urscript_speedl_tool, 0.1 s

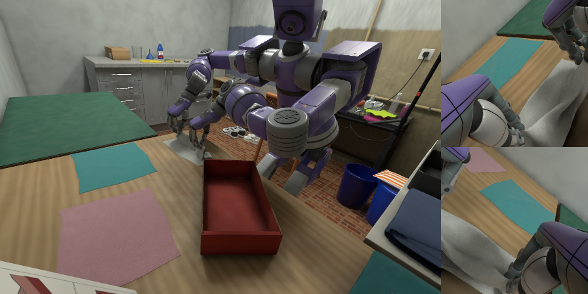R -151 359 812, 0 100 0, -72 0 -70, 0, tips 12 38 125, 21 49 125, 4 51 126, -13 47 122. L -52 350 687, -1 100 0, 95 1 32, 0, tips 14 -39 125, 20 -52 126, 3 -50 125, -13 -47 121. Base. Camera 406, 4 46 89, 100 -8 0

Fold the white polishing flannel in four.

speedl(in_tool([-0.002, -0.003, 0.000, 0.08, -0.02, 0.02]), a=5) # right
rq_move(255) # right
set_thumb([0.000, 0.000, 0.000]) # right
set_index([0.000, 0.000, 0.000]) # right
set_middle([0.000, 0.000, 0.000]) # right
set_ring([0.000, 0.000, 0.000]) # right
speedl(in_tool([0.000, 0.000, 0.000, 0.00, 0.00, 0.00]), a=5) # left
rq_move(255) # left
set_thumb([0.000, 0.000, 0.000]) # left
set_index([0.000, 0.000, 0.000]) # left
set_middle([0.000, 0.000, 0.000]) # left
set_ring([0.000, 0.000, 0.000]) # left
set_base([0.000, 0.000, 0.00])
